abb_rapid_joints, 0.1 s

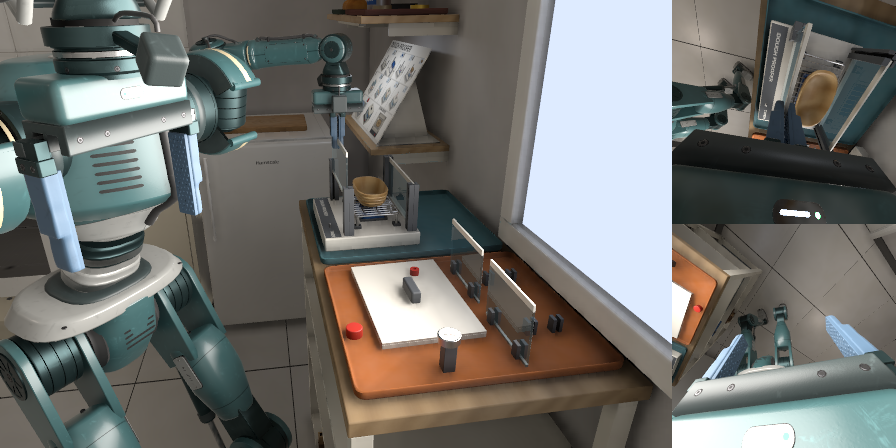R joints 140 52 -110 114 -55 97 -121, 356 -217 342, 0 0 -100, 0 -100 0, 110. L joints 80 139 -73 125 102 -94 -64, 121 530 212, 0 0 -100, 79 62 0, 3. Torso joints 395. Base. Camera 683 -456 501, -46 79 -40, 87 49 -2
T_ROB_R: MoveAbsJ [139.9,52.1,-110.3,114.1,-55.0,96.9,-121.3], vmax, fine, tool0;
T_ROB_R: g_MoveTo 110.0;
T_ROB_L: MoveAbsJ [80.0,138.9,-72.9,124.8,102.3,-94.3,-64.3], vmax, fine, tool0;
T_ROB_L: g_MoveTo 3.1;
Set_torso [394.6];
Set_base [0.0,0.0,0.0];

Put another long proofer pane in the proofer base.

T_ROB_L: MoveAbsJ [80.5,139.1,-79.4,126.2,98.5,-89.3,-64.2], vmax, fine, tool0;
T_ROB_L: g_MoveTo 0.1;
